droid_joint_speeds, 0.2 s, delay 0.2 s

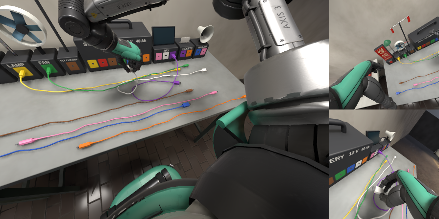R joints 130 26 -119 99 -90 105 -22, 527 -173 104, 15 -4 -99, -4 -100 3, 8, tips 13 36 123, 24 61 126, 5 58 123, -10 43 56, -22 41 51. L joints 139 59 -65 102 95 -114 44, 411 259 439, 0 0 -100, -100 0 0, 96, tips 15 12 123, 21 -106 124, 4 -106 125, -13 -107 122, -28 -104 102. Torso joints 178. Base. Head -34 46. Camera 154 -46 389, 41 -39 -82, -55 -82 12

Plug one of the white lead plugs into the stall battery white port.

[-0.28, -0.04, -0.10, -0.51, 0.05, -0.03, 0.10, 1.00, 0.000, 0.000, 0.000, 0.000, 0.000, 0.000, 0.000, 0.000, 0.000, 0.000, 0.000, 0.000, 0.000, 0.000, 0.000, 0.00, 0.00, 0.00, 0.01, 0.00, 0.00, 0.00, 0.00, 0.000, 0.000, 0.000, 0.000, 0.000, 0.000, 0.000, 0.000, 0.000, 0.000, 0.000, 0.000, 0.000, 0.000, 0.000, 0.000, 0.000, 0.000, 0.00, 0.00, 0.00]
